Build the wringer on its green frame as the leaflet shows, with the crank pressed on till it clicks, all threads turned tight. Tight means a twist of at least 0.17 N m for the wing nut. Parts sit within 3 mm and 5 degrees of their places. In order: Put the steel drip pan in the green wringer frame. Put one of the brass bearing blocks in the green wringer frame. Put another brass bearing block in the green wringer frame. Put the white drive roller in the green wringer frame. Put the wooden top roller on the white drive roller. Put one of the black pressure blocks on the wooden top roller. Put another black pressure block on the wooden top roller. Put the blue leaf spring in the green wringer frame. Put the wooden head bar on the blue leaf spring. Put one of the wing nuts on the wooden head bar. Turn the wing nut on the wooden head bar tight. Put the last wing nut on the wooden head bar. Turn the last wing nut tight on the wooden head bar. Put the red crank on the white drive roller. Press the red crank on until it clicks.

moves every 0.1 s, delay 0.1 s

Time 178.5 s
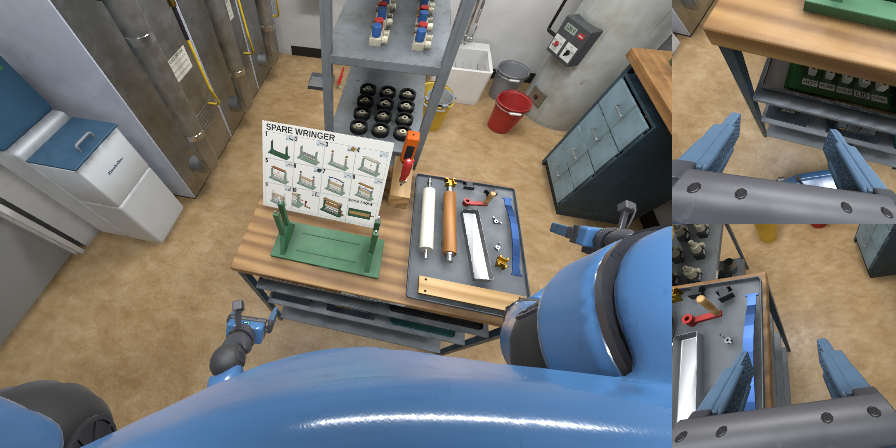C559 R670679351509574566599500486073e597639274 L439718301502574567599507489094e457641190

B522557512
B520553511
B517547510
B515539508
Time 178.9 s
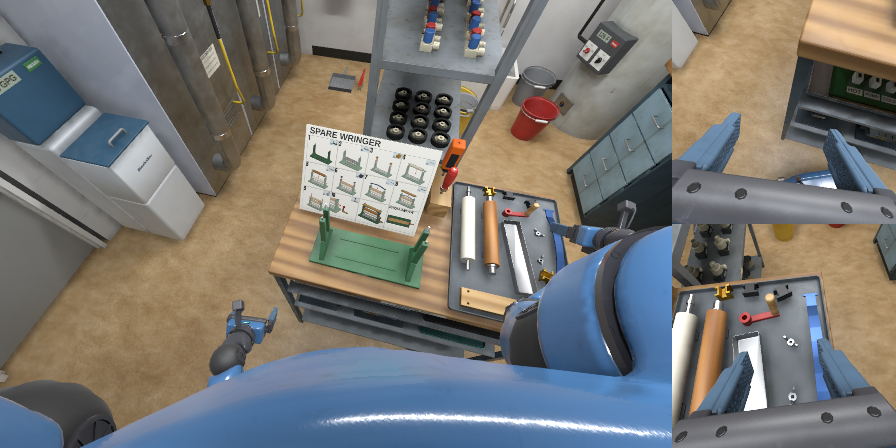C559 R670678351510574566599500486073e595639275 L440718301503574567599507489094e455641191

B512531507
B508522505
B505512503
L502499499500500501500
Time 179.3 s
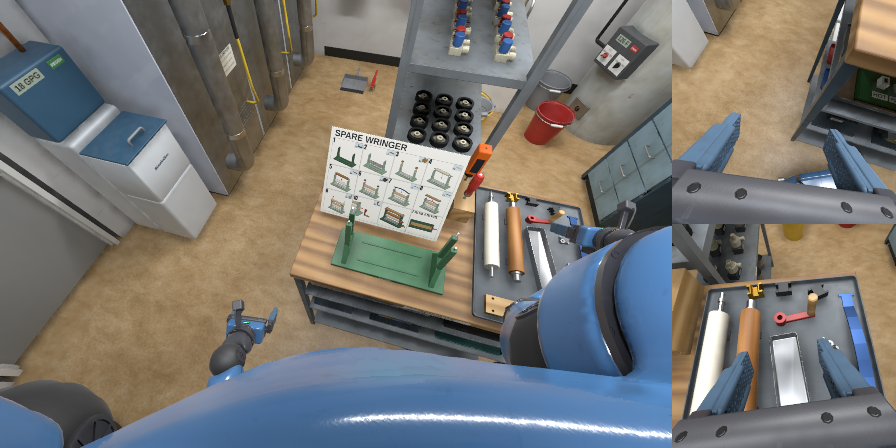C559 R671678351510574566599500486073e595639275 L441718301503574567599506489094e456641191

hold
hold
L501499500
hold
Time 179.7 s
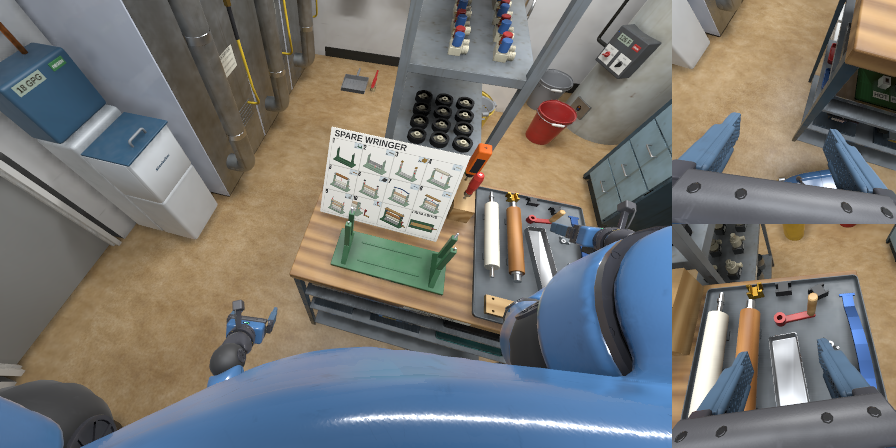C559 R669679351509574566599500486073e592639275 L439718301502574567599508489094e453641191

hold
hold
hold
hold
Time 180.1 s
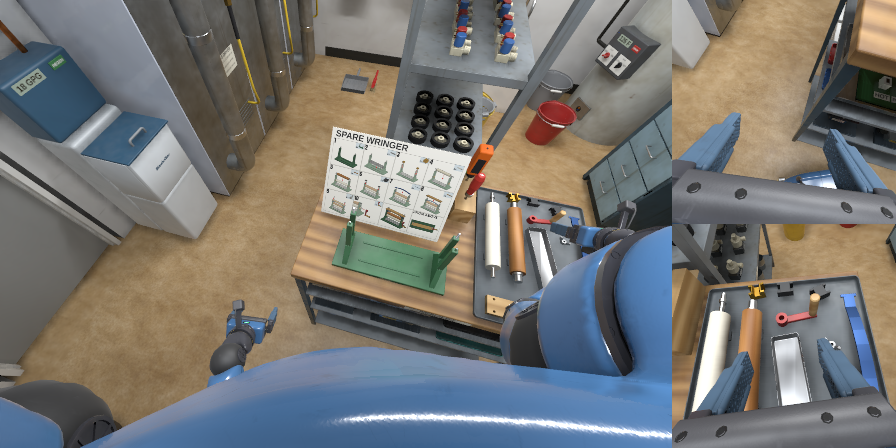C559 R670678351510574566599500486073e594639275 L440718301502574567599507489094e455641191

hold
R500504500e500504500 L500504500e500504500
R499510500e500511500 L499511500e500511500
R499515500e500517500 L499516500e500517500
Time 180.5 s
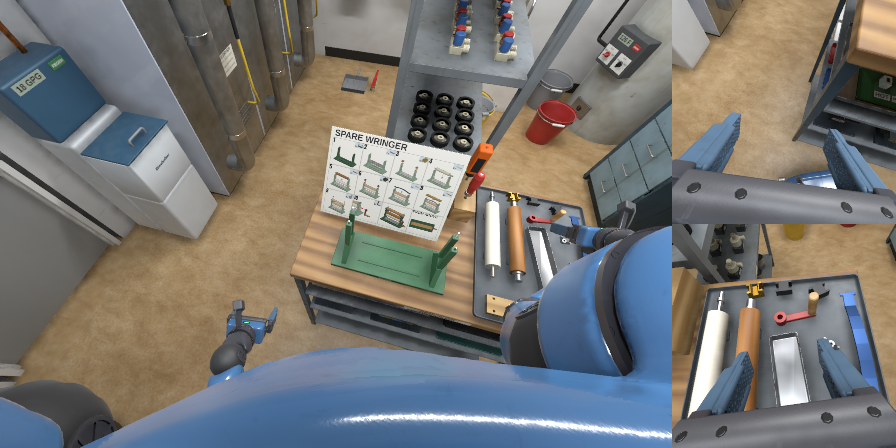C559 R670679351509574566599500486073e593639275 L440718302502574567599507489094e454641191

R500516500e500517500 L500516500e500517499
R501511500e500512500 L501511500e500512499
hold
hold
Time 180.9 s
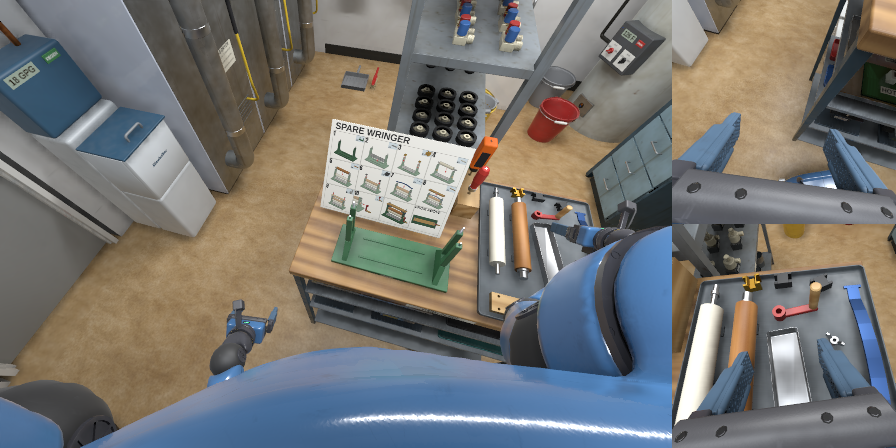C559 R670678351510574566599500486073e594639275 L440717301502574567599507489094e454640191

hold
R499500500 L499500500
hold
R499505502
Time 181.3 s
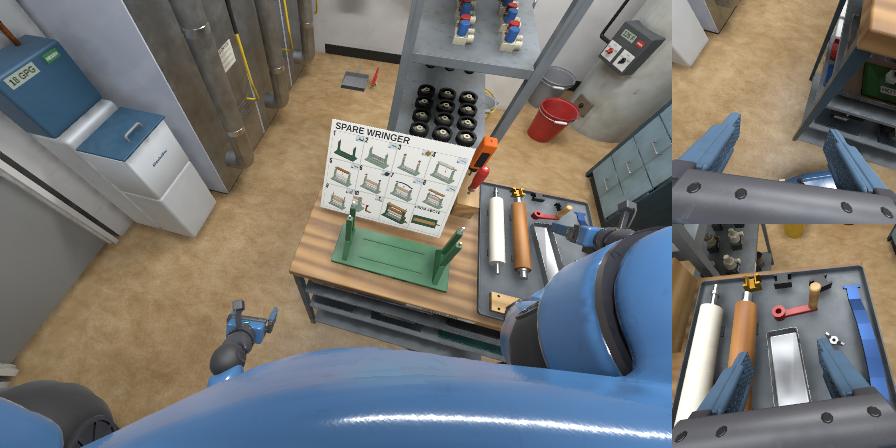C559 R670678351510574566599500486073e594639275 L440718301502574567599507489094e454641191

R499515504
R500522506
R500524507
R499519505
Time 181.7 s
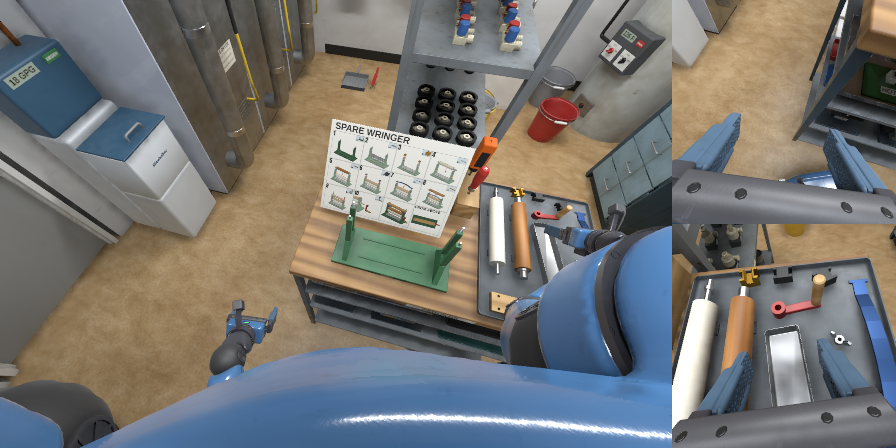C559 R670687354509574566599500486073e594638277 L440717301502574567599507489094e454641191

R499509502
hold
R500500500
hold
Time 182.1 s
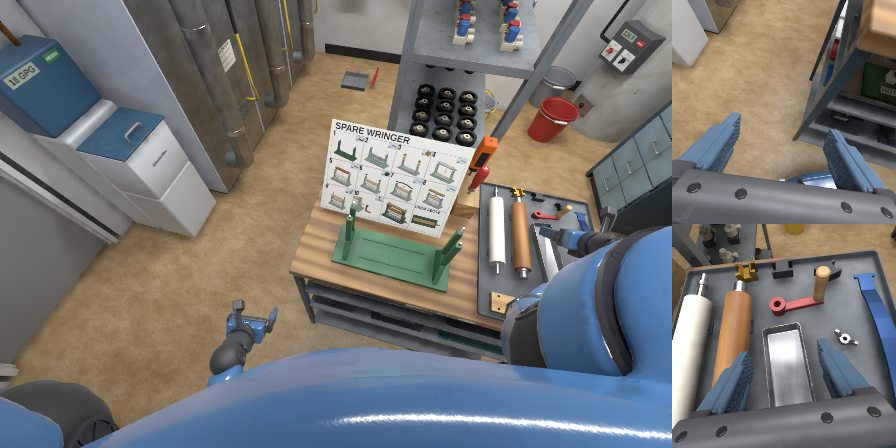C559 R670689354509574566599500486073e594638277 L440717301502574567599507489094e454641191

hold
R499507504
R498515507500499500500
R499519507
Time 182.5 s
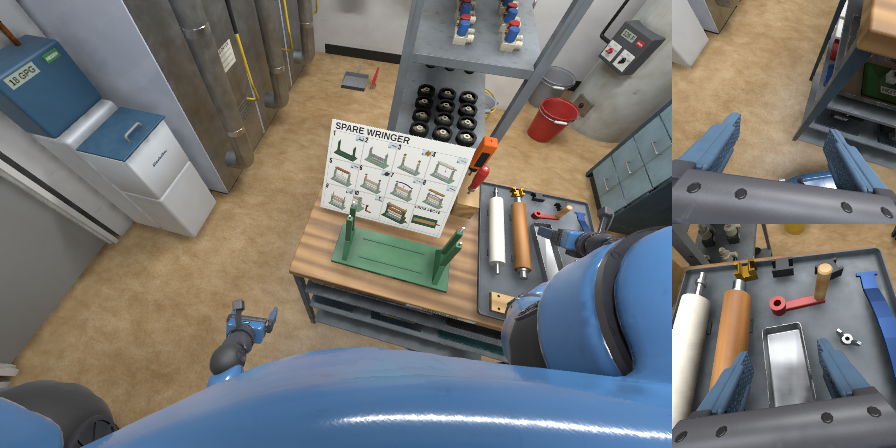C559 R669692355509574566599500486073e595638278 L440717301502574567599507489094e454641191

R501520506
R500517504
R500511503
R500505501
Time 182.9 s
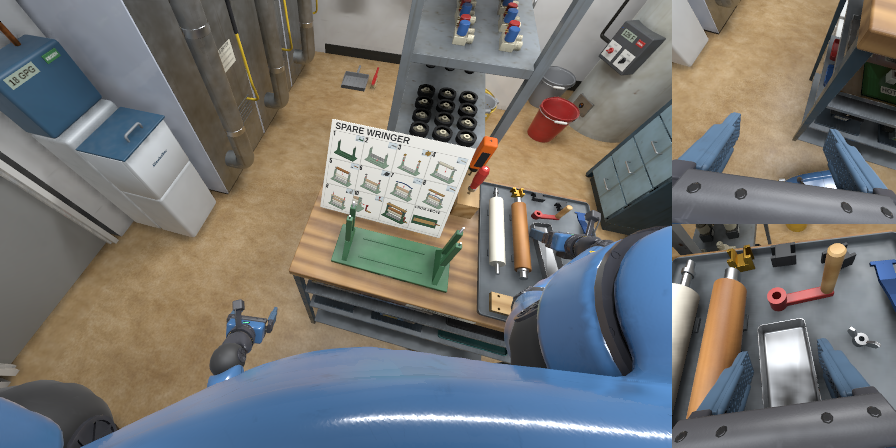C559 R669700358509574566599500487073e597635280 L440717301502574567599507489094e454641191

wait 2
R500500500500500500460
R500500500500500500460
R500500500500500500460
hold
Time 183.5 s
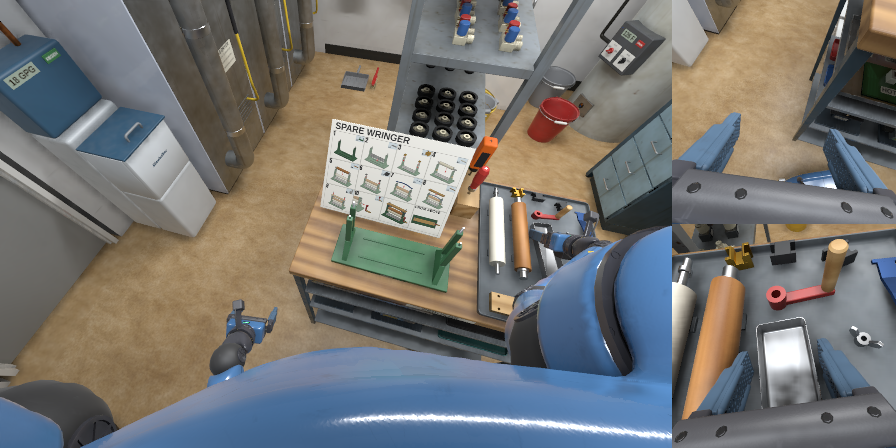C559 R669701358509574566599500487073e598635280 L440717301502574567599507489094e454641191

hold
R500499500500500500460
R500499500500500500490
R500499500500500500490
R500493500500500500490
